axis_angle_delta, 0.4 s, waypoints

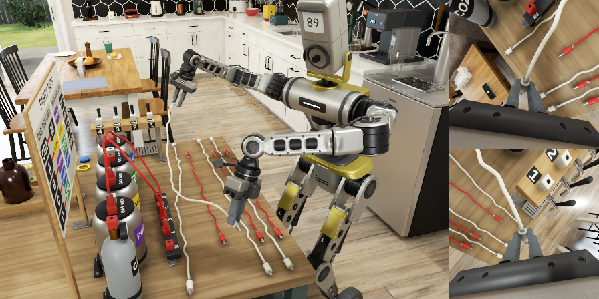R 329 -560 1007, 28 -23 -93, 49 -80 35, 16. L 601 153 927, 38 4 -92, -90 -22 -38, 16. Base. Camera 1104 762 1535, -55 -70 -45, -78 62 -2

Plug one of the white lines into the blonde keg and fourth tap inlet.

right position: 9.1 -2.1 6.1; rotation: 0.24 -0.77 -0.59 26.0; gripper: 0.0
left position: 0.3 -2.0 6.4; rotation: -0.65 -0.43 0.63 25.3; gripper: 0.0
base: 0.0 0.0 0.0
